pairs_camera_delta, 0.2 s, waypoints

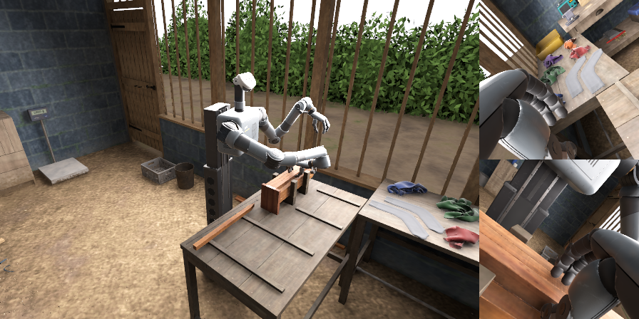R 344 88 1752, -34 68 64, -70 -65 31, 35, tips 17 20 123, 26 71 125, 6 71 125, -15 71 121. L 552 -193 1867, 15 93 32, -77 -9 63, 32, tips 17 -23 123, 26 -71 125, 6 -71 124, -15 -72 121. Base. Camera 1815, 0 -90 -44

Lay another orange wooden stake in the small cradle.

R: position x=+2 y=-6 z=-5 rotation rx=-2.8 ry=+1.8 rz=-2.5 grip=-2 thumb thumb_x=+0 thumb_y=+2 thumb_z=+0 index index_x=+0 index_y=+0 index_z=+0 middle middle_x=+0 middle_y=+0 middle_z=+0 ring ring_x=+0 ring_y=+0 ring_z=+0 | L: position x=-1 y=-1 z=+0 rotation rx=+0.1 ry=-0.2 rz=+0.0 grip=+1 thumb thumb_x=+1 thumb_y=+1 thumb_z=+0 index index_x=+0 index_y=+0 index_z=+0 middle middle_x=+0 middle_y=+0 middle_z=+1 ring ring_x=+0 ring_y=+0 ring_z=+0 | base forward=+0 left=+0 turn_left=+0.0
